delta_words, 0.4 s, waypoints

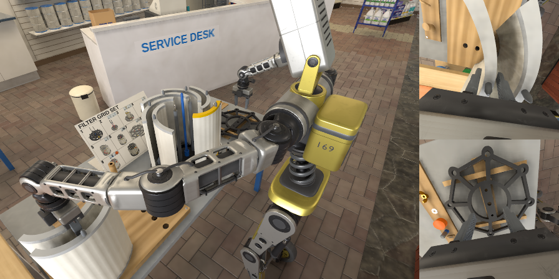R 189 765 1263, 0 100 0, 81 0 -58, 60. L -380 614 363, 0 100 0, 81 0 -59, 34. Base. Camera 887, 0 63 77, 100 0 0

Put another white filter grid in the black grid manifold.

R right 0 L down 1 tipaway 0 close 34 B500500500
